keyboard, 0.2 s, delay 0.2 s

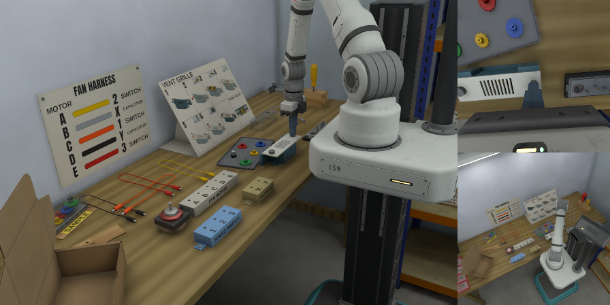R 198 579 1396, 0 100 1, 56 0 83, 0. Base. Camera 650, -3 42 91, 100 6 0

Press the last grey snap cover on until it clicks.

> r24 s1 z40
